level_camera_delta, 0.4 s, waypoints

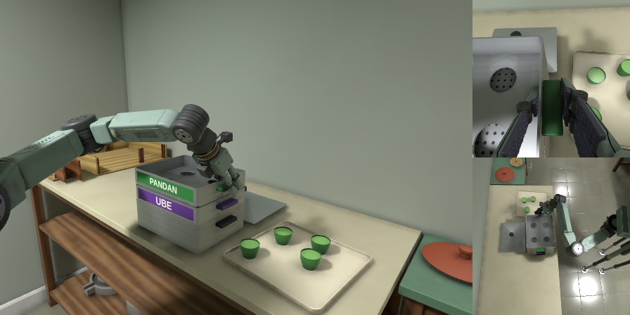R -10 311 830, 36 77 52, 78 5 -62, 28. Base. Camera 485, 1 27 96, 100 -2 0

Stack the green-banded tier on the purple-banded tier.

R500505500501500501472 B500500500
